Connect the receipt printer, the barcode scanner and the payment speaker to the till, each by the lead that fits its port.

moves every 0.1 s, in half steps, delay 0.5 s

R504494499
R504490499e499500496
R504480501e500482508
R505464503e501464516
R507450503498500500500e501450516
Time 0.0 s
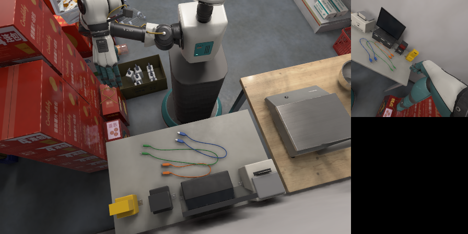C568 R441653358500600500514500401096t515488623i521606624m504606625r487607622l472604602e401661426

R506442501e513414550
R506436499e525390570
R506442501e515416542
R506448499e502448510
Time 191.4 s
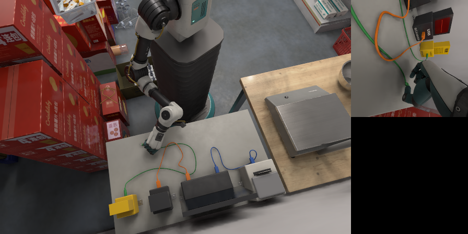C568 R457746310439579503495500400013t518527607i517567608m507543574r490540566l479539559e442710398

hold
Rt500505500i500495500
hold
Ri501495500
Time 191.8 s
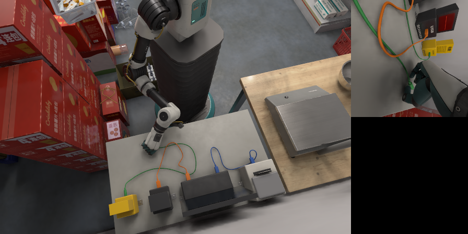C568 R456748310439579503495500400013t517527606i517567608m507543574r490540566l479539559e441710398

Ri501495500
hold
Rt500502500i500496500
Rt500503500i500496501
Ri500496501
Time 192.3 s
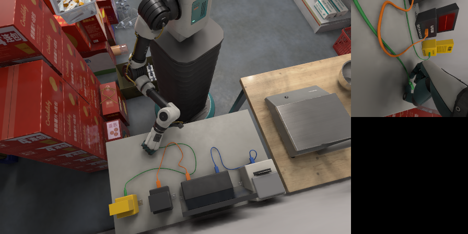C568 R456748310439579503495500400007t517531606i518563607m507543574r490540566l479539559e441710398

Rt500503500i500496500
Rt501503500i501495500
hold
Rt500498500i500496500
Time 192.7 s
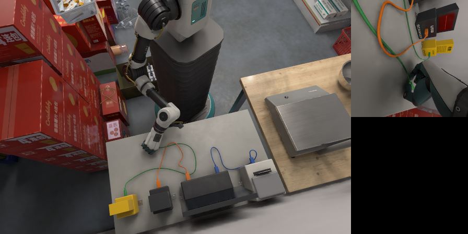C568 R456748310439579503495500400003t517533606i518559607m507543574r490540566l479539559e441710398

Rt500501499i500498499
Rt501505498i501496498m500500498r500500498l500501498
R501500504t501507497i501495497m500500497r500500497l501500497
R503490503m500500497r500500497l501501497
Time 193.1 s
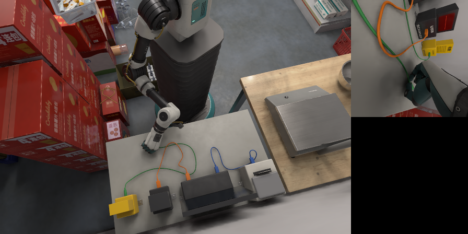C568 R456748309439579503495499400000t517536607i519555608m507543574r490540566l479539559e441710398

R507478503t501507497i501494497m500500497r500500497l501501498
R510462500t501506497i501495497m500500497r500500497l501500498
R514456499t501504498i501496498m500500497r500500497l500500498
R514456499i501497498m500500497l500500498
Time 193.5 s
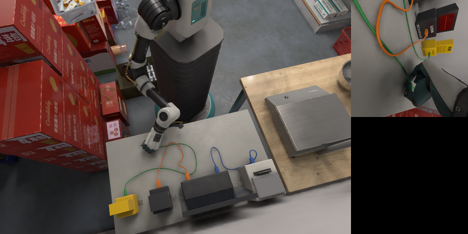C568 R456748310439579503495499400000t517536607i519554608m507543573r490540565l478539558e441710398

R512460499r500501499l500501499
R508474500
Rr500502500
hold
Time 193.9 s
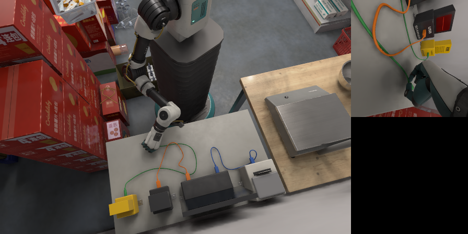C568 R456745310439579503495500400000t517536607i519554608m507544569r490540561l479540555e441710398

hold
hold
hold
R504498499
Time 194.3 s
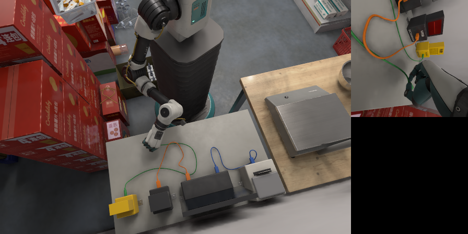C568 R458737310439579503495500400000t517536607i520554608m507544566r490541559l479541554e441709395

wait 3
R520490518504484499500
R539482537508470500500
R546478543511464502500
R549480537509462502500m500501500
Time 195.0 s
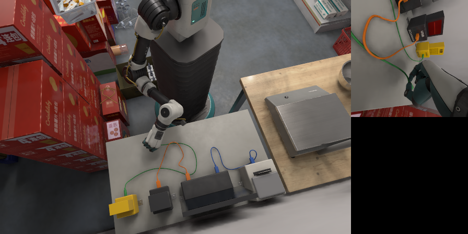C568 R459738310439579503495500400000t517536607i520554608m507544566r490542559l479541554e442709395

R547482531509462502500r499500499
R546482525509462502500
R545482521509462502500
R547484519509462502500
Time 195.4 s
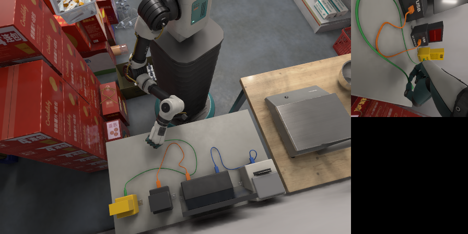C568 R465735315438579496512505401000t517536607i520554608m507544566r490542559l479541554e442711401

R548486514507462503500
R547486510505462503500
R548488506505460503500
R547488502504460501500
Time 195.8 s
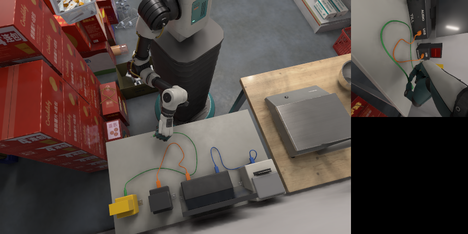C568 R474732320440578484538511408000t517536607i520554608m507544566r490542559l479541554e446713408

R546490496505462503500
R545490492503462503500i500496498
R545492490503462503500m500500499
R547492488503460503500
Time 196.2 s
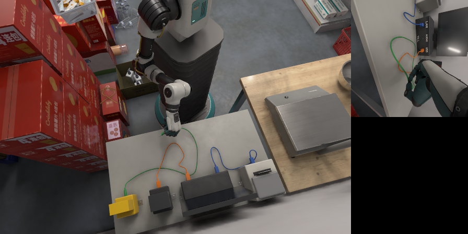C568 R483729322444578471562516423000t517536607i520554608m507544566r490542559l479541554e452715412

R545494482500460502500t501505498r500500499l500500499
R544496478500460502500t501506497i501495497m500500499r500501498
R544496474498462502500t501507497i501494497m500500498l500501498
R545498470499462504500t501507496r500501498
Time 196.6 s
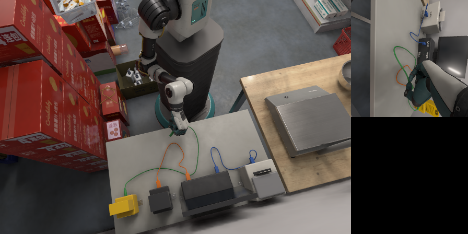C568 R493728320452577458580519443000t517536607i519554608m507544566r490542559l479541554e456716411

R546500466498462502500t501508496i501493496
R545502462498460502500m500501499
R545504454497460503500
R546508445497462503500
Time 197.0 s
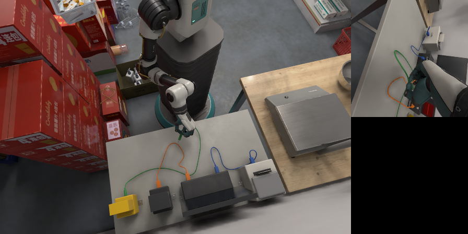C568 R502727315464576446592521468000t517536607i519554608m507545565r490542557l478541552e457716404

R545516433497466503500
R539522426496470501500
R531524432498478500500
R521522444498488500500
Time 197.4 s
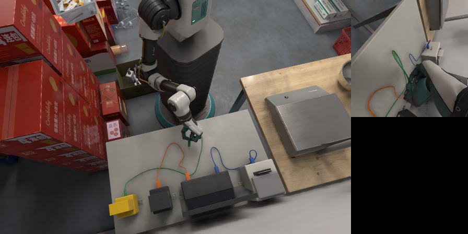C568 R511728308477575438597523492000t517536607i519554608m507545563r490543556l478542551e457715397

R514518458
R510514471
R506510480t501506497i501495497
R503508487t501504498i501496498
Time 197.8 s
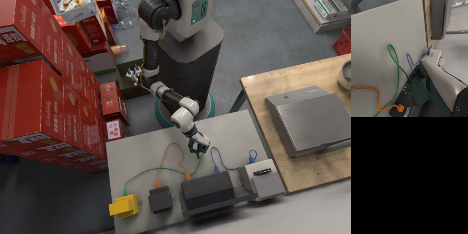C568 R520732292491573432596525515000t517536607i519554608m507545563r490543556l478542551e462712382

R504506491m500499502r500500501l501499501
R503504495
R502500498r500499502
hold
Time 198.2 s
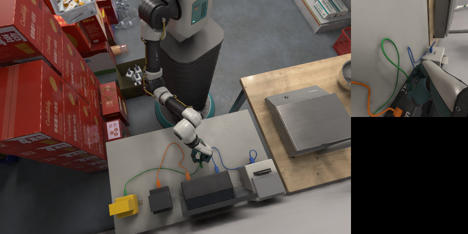C568 R523736284493573432595525517000t517536607i519554608m507545563r490543556l478542551e467711377

hold
hold
hold
hold
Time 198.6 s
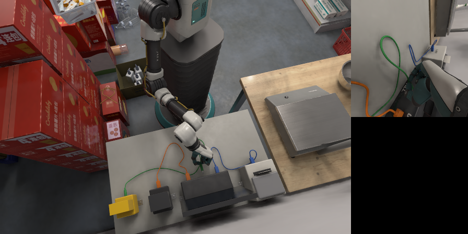C568 R523738282493573432595525517000t517536607i519554608m507544565r490542558l479541552e468711377

R501496504
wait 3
R499500494
R499502488500502498500
R500500490
R501498496
hold
hold
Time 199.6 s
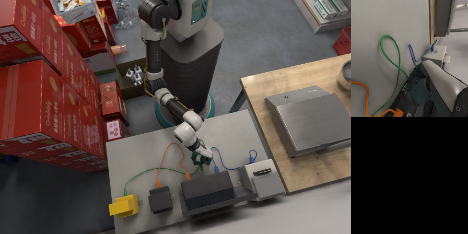C568 R523738282493573432595525517000t517536607i519554608m507544565r490542558l479541552e468710376

hold
R500498500
R500498498500498502500
R501496496
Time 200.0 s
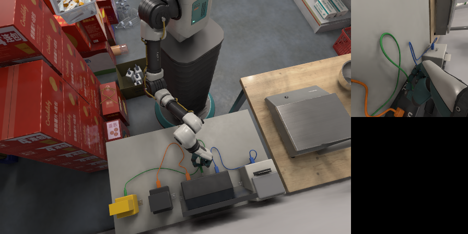C568 R523738280493573432596524516000t517536607i519554608m507544565r490542558l479541552e468710375

R503496495
R503496493
R503496493
R503496493
R503496493
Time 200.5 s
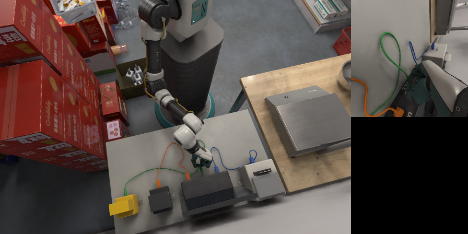C568 R523738279493573432595525517000t517536607i519554608m507544565r490542558l479541552e468710375

R504496491t500505498m500500501l500500501
R504496491t500506497i501495497m499500500r500501499l500501500
R503496493i501494497m500500499r500501498l500501499
R501496496t500507497m500500498
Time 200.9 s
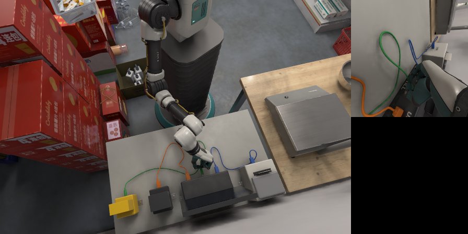C568 R523738278493573432595525517000t518536607i519554608m507544565r490542558l479541552e469709373

Rt500508496i501493496l500500499
hold
Rt500509496i501492496m500501499r500501499
R503496493
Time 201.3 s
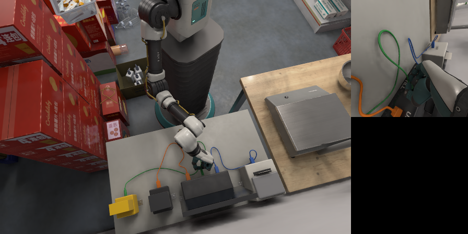C568 R524739277493573432595525517000t519536607i519554608m506544565r490543558l478542552e470709372

R504494491
R504494489
R503494487
hold
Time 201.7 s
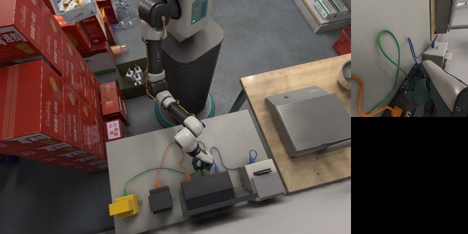C568 R523738277493573432595525517000t519536607i519554608m507545563r490543556l478542551e470709372

hold
hold
R503496487
R503496485
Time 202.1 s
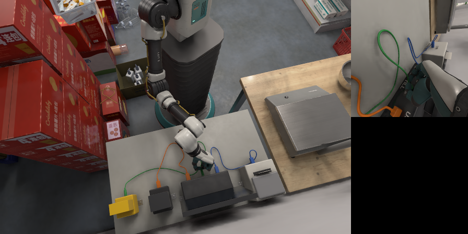C568 R524738276493573432595525517000t519535607i519554608m507545563r490543556l478542551e471708372

R505496485
R503496487
hold
hold
R503496485
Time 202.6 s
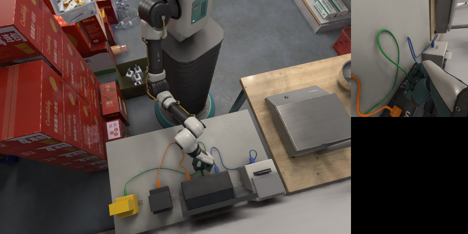C568 R524738275493573432595525517000t519535607i519554608m507545563r490543556l478542551e471708371

R504496483
hold
hold
R502496489
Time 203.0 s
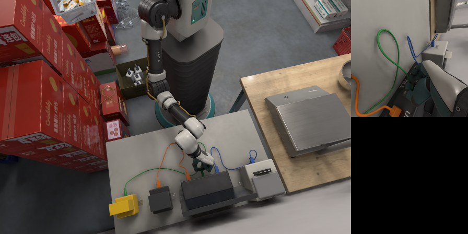C568 R524738275493573432595525517000t519535607i519554607m507545563r490543556l478542551e472708371

R501496496
R500498502
R499498506
hold
hold
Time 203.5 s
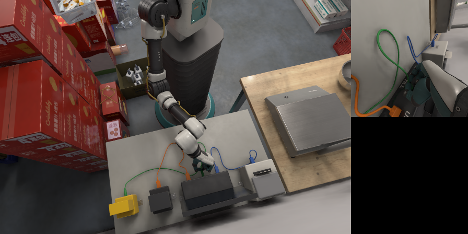C568 R524738275493573432595525517000t519535607i519554607m507545563r490543556l478542551e472708371

Rt500508496i501493496
Rt500506497i501495497
Rt500505498i501496498m500499501r500499501
Rm500499502l501500501
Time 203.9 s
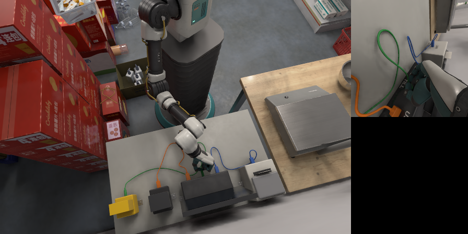C568 R524738275493573432595525517000t519536607i519554608m507545563r490543556l478542551e471708371

Rt499504498i500497498m500499503r500499502
Rt499499499i499503499m500499505r500499504l501498503
Rt500494499i499509499m500499507l501498505
Rt500492501i499511500m500500505r500498506l500499503
Rt500494501r500499505l500500502
Rt500498500m500500504r500499504l500500502
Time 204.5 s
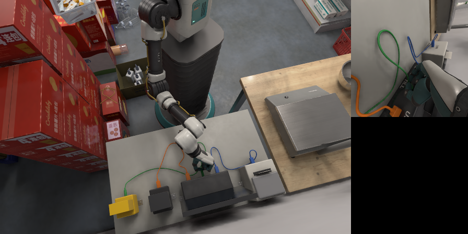C568 R524738276493573432595525517000t518536607i519554608m507544565r490542557l479541552e471708372

hold
Rt500500499l500500502
R502490508t499495500i499505500
R502482520
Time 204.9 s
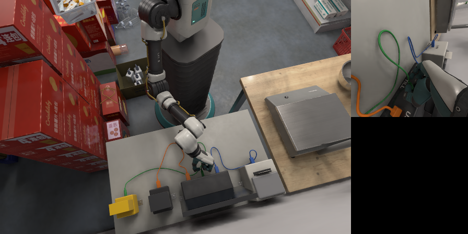C568 R524739276493573432595525517010t517529607i518565608m507544571r490540564l479540556e471708372

R503466532l500500501
R502446540
R500430549t500494500i500505500
R496424556
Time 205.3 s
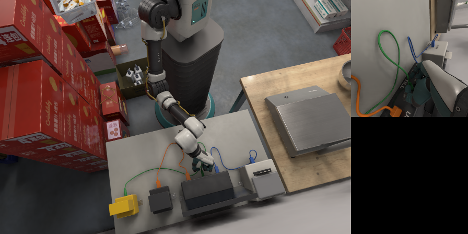C568 R524738276493573432595525517011t518529606i518566608m507543574r490540566l479539558e471708372

R491424563t499491503i499510504
R486428568t498489510i498511510
R484438567500502502500
R485448563
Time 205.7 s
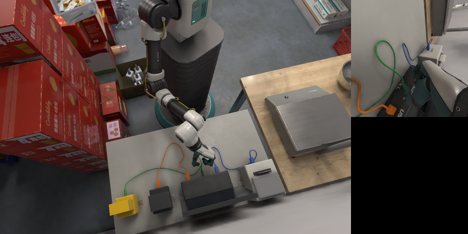C568 R524729284493573432595525517020t517522607i517572608m507543575r490540566l478540559e468710375

R487460554t499498502
R488468541498500500500t500499501
R494478528
R499488513
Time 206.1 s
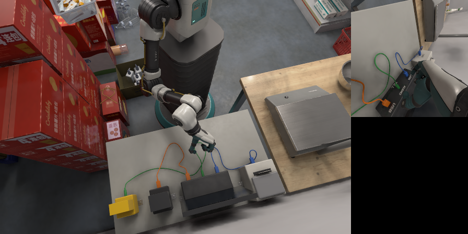C568 R521714297492573432595525516039t515510615i515585617m507543575r490540566l478540559e463710378

hold
R502498502
hold
hold
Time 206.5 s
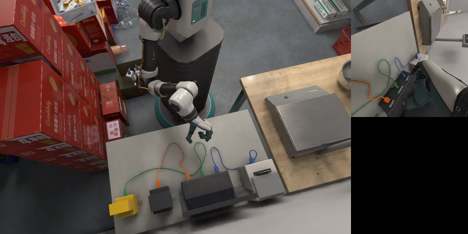C568 R519708305492572431595526516041t515508617i515585618m507543575r490540566l478540559e459711380

hold
R504498501
hold
hold
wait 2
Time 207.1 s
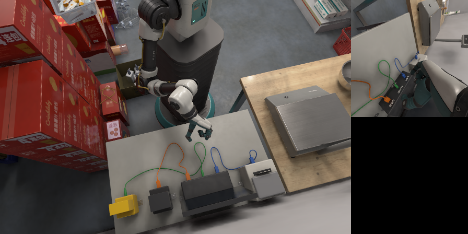C568 R519708306492572431595526516041t515508617i515585618m507543575r490540566l478540559e459711380

hold
hold
hold
hold
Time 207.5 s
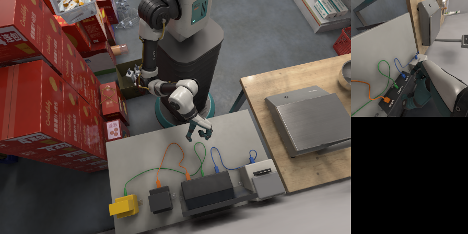C568 R519708306492572431595526516041t515508617i515585618m507543575r490540566l478540559e459711380

hold
hold
hold
hold
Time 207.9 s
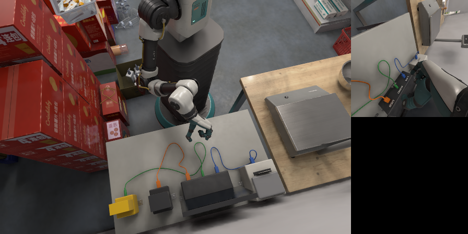C568 R519708306492572431595526516041t515508617i515585618m507543575r490540566l478540559e459711380

hold
hold
hold
hold
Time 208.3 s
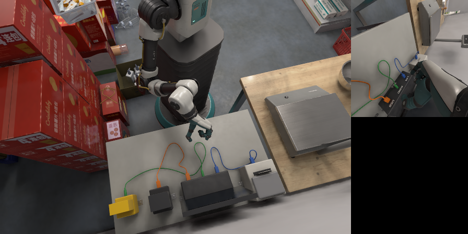C568 R519708306492572431595526516041t515508617i515585618m507543575r490540566l478540559e459711380

done
